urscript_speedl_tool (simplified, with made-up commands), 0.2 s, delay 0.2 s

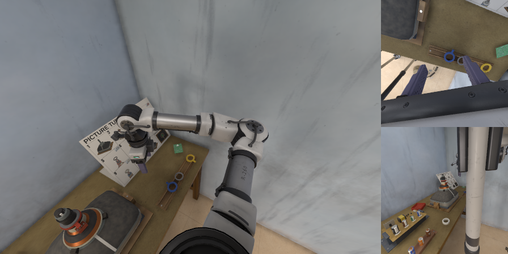R -179 477 332, 0 100 0, -6 0 100, 70. Base. Head 13 41. Camera 729, 0 66 75, 100 0 0

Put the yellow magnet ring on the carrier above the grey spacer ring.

speedl(in_tool([-0.137, 0.142, 0.116, -0.01, 0.01, 0.14]), a=5)
rq_move(93)
set_base([0.000, 0.000, 0.00])
set_head([0.00, 0.00])
